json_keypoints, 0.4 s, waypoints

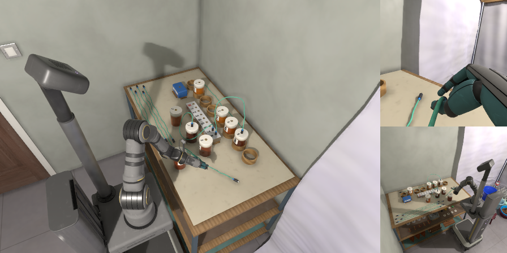R 444 105 138, 73 -5 -68, 21 -93 29, 5, tips 12 27 105, 13 52 105, 5 37 62. Base. Camera 59 -500 1187, 30 61 -73, 90 -43 0
{"arm": {"points": [355.7, 110.4, 218.9, 441.3, 116.2, 134.1, 446.4, 93.2, 141.3], "thumb": [12.5, 27.0, 104.6], "index": [12.9, 51.6, 105.4], "middle": [5.4, 36.7, 62.0]}, "base": [0.0, 0.0, 0.000]}

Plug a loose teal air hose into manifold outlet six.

{"arm": {"points": [381.8, 22.5, 167.0, 463.1, 35.3, 78.7, 468.3, 10.9, 83.6], "thumb": [12.4, 26.8, 104.1], "index": [12.5, 52.0, 105.0], "middle": [5.3, 36.9, 61.5]}, "base": [0.1, 0.0, 0.000]}
